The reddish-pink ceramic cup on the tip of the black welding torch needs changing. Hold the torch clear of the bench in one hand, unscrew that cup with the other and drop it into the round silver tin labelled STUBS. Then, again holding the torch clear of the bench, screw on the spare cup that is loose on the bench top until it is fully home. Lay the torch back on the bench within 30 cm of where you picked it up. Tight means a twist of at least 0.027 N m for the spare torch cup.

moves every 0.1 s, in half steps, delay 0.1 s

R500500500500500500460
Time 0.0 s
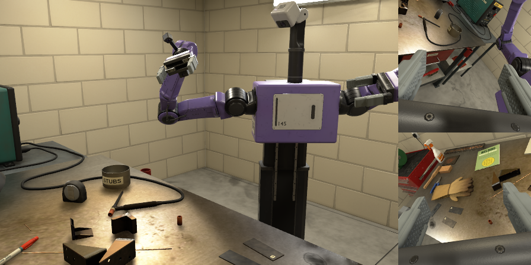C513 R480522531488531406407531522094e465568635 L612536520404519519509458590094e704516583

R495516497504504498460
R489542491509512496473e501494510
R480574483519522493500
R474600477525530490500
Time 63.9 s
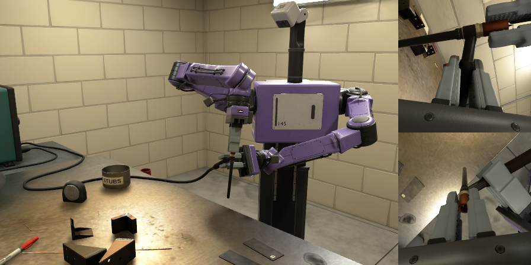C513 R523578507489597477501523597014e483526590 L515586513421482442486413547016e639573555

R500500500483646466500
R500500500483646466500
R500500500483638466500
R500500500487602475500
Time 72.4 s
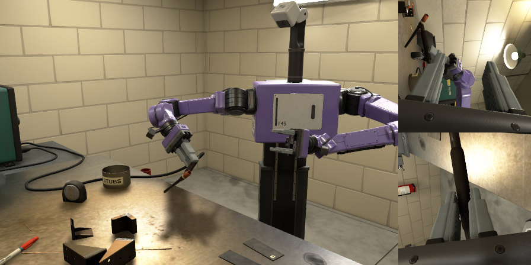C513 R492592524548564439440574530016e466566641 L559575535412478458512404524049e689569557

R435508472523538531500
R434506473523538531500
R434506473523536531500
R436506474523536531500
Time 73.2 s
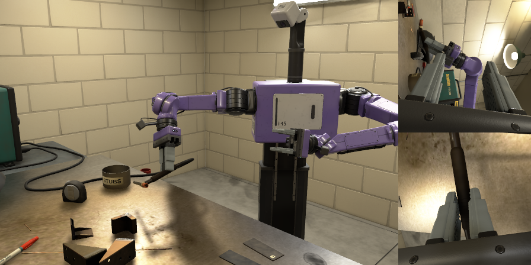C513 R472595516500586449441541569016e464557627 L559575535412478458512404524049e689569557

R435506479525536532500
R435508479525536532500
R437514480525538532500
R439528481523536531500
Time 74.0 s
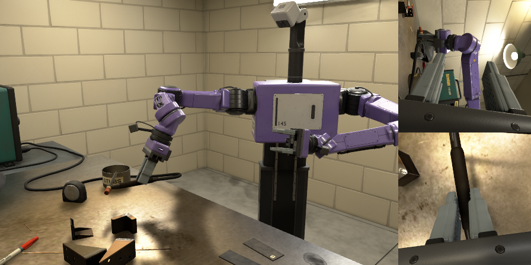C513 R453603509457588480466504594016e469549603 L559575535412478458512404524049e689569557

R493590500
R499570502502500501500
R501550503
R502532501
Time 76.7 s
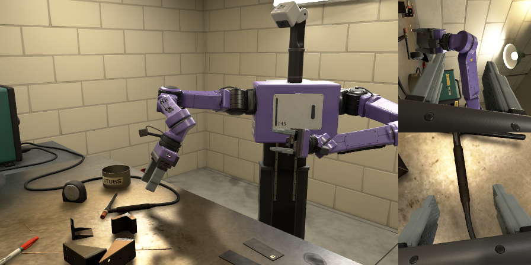C513 R459603512452586484470500595070e469549602 L559575535412478458513404524049e689569557

R572408554
R569416552
R559428546
R548442537
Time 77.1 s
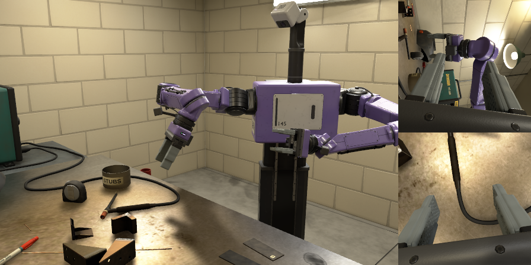C513 R470589520452586484470501595070e468546608 L559575535412478458513404524049e689569557

R530464523
R516482512
hold
hold
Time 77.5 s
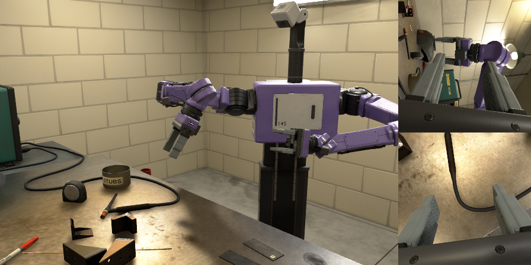C513 R474583524452586485470500595070e468545609 L559575535412478458513404524049e689569557

hold
hold
hold
hold
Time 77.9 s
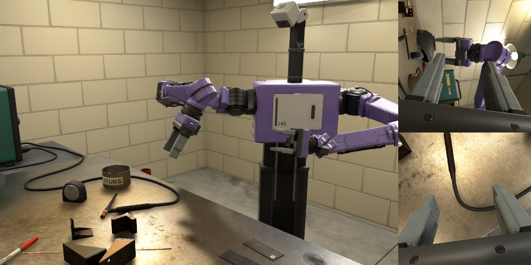C513 R475583524452586485470500595070e468545609 L559575535412478458513404524049e689569557

hold
hold
hold
hold
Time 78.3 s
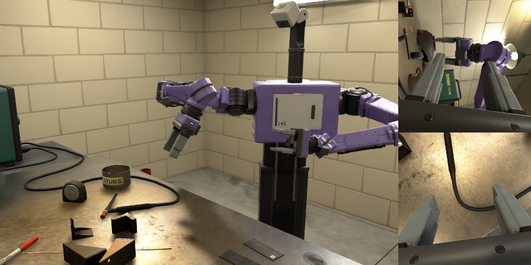C513 R475583524452586485470500595070e468545609 L559575535412478458513404524049e689569557

done
